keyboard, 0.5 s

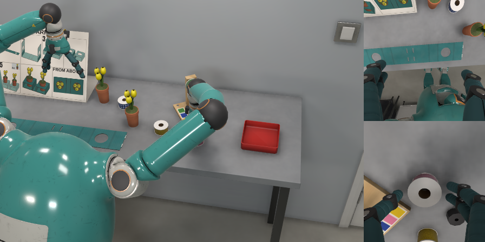R 30 1237 1314, -1 100 4, -41 3 -91, 76, tips 0 -47 146, 12 46 147, -12 46 147. L -457 984 1398, 0 100 0, 95 0 -32, 126, tips 0 75 145, 12 -74 147, -12 -74 147. Base. Camera 1272, -1 66 75, 100 2 0

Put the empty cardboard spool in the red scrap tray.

R> d12 r33 s15 i16 j6
